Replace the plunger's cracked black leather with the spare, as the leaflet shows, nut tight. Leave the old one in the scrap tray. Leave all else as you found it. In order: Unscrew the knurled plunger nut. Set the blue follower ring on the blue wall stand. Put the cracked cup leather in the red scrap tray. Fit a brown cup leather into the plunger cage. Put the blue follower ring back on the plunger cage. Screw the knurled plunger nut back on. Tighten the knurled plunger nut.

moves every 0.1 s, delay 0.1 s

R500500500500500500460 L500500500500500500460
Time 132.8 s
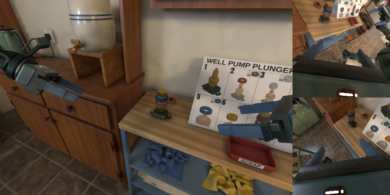C533 R546553309443558558575509565110e627569246 L451553334582557506531464412110e378563274

R499502504500502499500 L504501500500500502460
R498506511499504498500 L510502501500501506460
R497512521498507497500 L518504503500502511465
R495517530497511496500 L525506504500502515500
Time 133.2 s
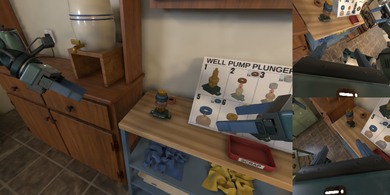C533 R546555312446560560578508562084e627568248 L453554335579562505532466411083e379562276

R494520536497513495500 L530507504500502517500
R494522539497514495500 L531507504501503518500
R494523539496515495500 L532507504501503519500
R494522537496515494500 L532506504500503520500
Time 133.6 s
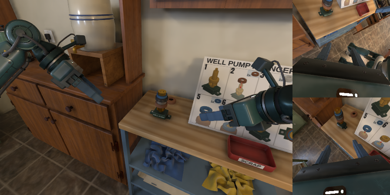C533 R542565329465567565590504544070e617572266 L468557336558582502536477410062e392556293

R495518530497512495500 L532506504500503520500e536477530
R497514521498509497500 L532506504500503519500e534470525
R498509512499505498500 L532505504501503519500e534464522
R499504505500502499500 L532505504501503519500e537460518
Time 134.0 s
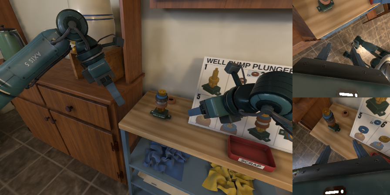C533 R541571339477571567595500532070e610574275 L481560338532595500537487408062e407544304

L531505504501503519500e542459515
L530504504501502518500e544462511
L525504503500502515500e539468506
L517504503500502511500e529476502
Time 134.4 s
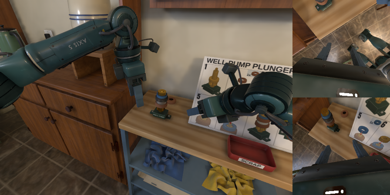C533 R541571339478571567595500531070e609574275 L492562340509600500536497407062e420532308

L509504502501501507500e517485500
hold
L501500500
hold
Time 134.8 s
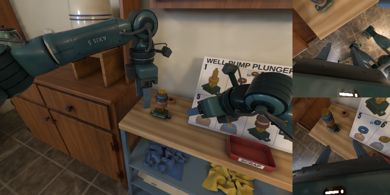C533 R541571339478571567595500531070e609574275 L496563340500600500535501406062e429525309

hold
B502502497
B506507490
B511514479
B517520469
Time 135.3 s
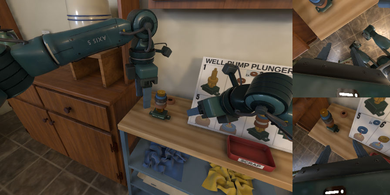C533 R541571340479571568595500530070e609574274 L496563342500600501533501406062e429525312

B522525460
B526529454
B528533449
B530534447
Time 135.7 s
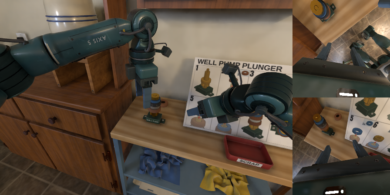C533 R547574341480571568596500528070e613577274 L502566344500600501531500405062e434528315

B530534447
B528532450
B526529453
B522525460
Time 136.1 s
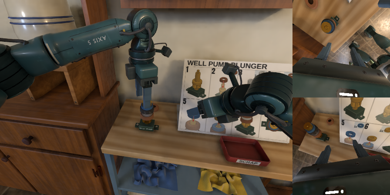C533 R542571347481571568596500527070e608574279 L498563350500600500530500405062e430525322

B517520469
B511514479
B506507489
hold
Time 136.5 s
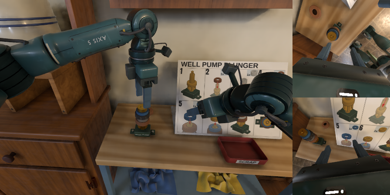C533 R546572341479571567595500530070e614575276 L501564343500600500534500406062e434526312

hold
hold
hold
L500501502
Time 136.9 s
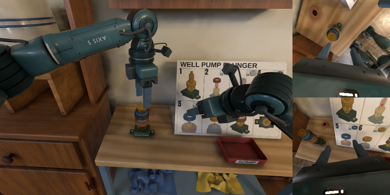C533 R546572341479571567595500530070e614575276 L501564343500600500534500406062e434526312

L498503509
L497506517
L496509522
L496511522
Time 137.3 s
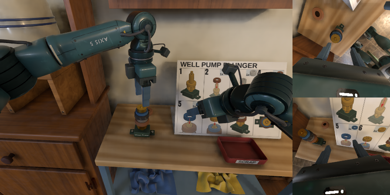C533 R546572341479571567595500530070e614575276 L500566349500600500534500406062e436527313

L498510515500500500500
L499508506
L500505501
hold
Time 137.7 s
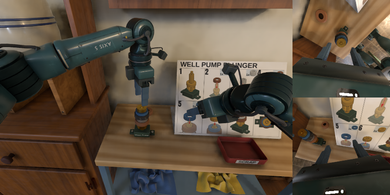C533 R546572341479571567595500530070e614575276 L499569353500600500534500406062e437529313

L500501500
hold
hold
hold
L500505500500503500486
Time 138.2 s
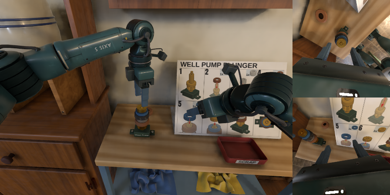C533 R546572341479571567595500530070e614575276 L499570353500600500534500406062e437529313

L500510500500507500500
L500513500500510500500
L501514500500510500500
L501515500500506500500
